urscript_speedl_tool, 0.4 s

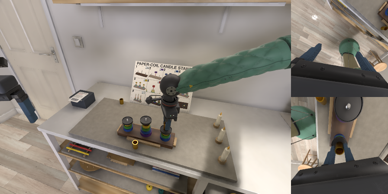R 99 457 457, 0 100 0, -9 0 100, 27. L -376 259 284, 0 100 0, 100 0 4, 110. Camera 586, 0 55 83, 100 0 0

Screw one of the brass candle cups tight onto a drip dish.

speedl(in_tool([0.000, 0.000, 0.001, 0.00, 0.00, 0.03]), a=5) # right
rq_move(163) # right
speedl(in_tool([0.000, 0.000, 0.000, 0.00, 0.00, 0.00]), a=5) # left
rq_move(0) # left
